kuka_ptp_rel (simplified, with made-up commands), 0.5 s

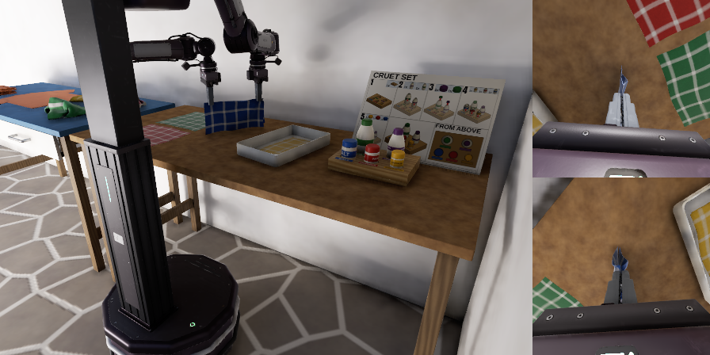R joints 29 -2 -16 59 -59 -84 -70, 529 -67 939, 0 -1 -100, -58 -81 1, 2. L joints -7 1 -23 101 -31 -94 18, 362 52 939, 0 0 -100, 58 81 0, 2. Torso joints 945. Base. Camera -688 -904 1232, 76 50 -41, 55 -84 -1

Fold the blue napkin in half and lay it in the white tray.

R: PTP_REL {A1 0.09, A2 0.17, A3 -0.62, A4 0.11, A5 -0.27, A6 0.43, A7 -0.56}
R: GRIP(3.1)
L: PTP_REL {A1 -0.15, A2 0.28, A3 -0.64, A4 0.18, A5 0.61, A6 0.10, A7 1.12}
L: GRIP(3.0)
